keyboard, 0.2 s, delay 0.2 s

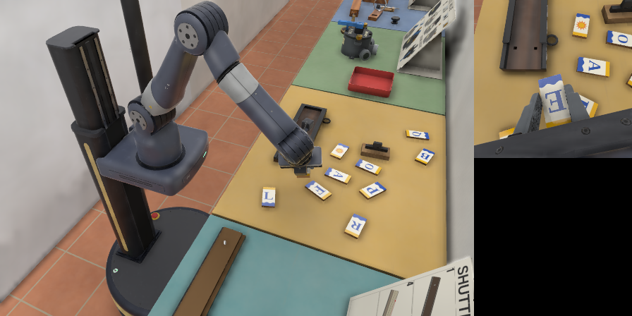R 186 707 758, 26 80 55, 97 -19 -17, 36. Base. Camera 795, -1 67 75, 100 1 0

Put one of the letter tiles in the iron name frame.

> a4 f4 w24 k1 q16 j2 x9
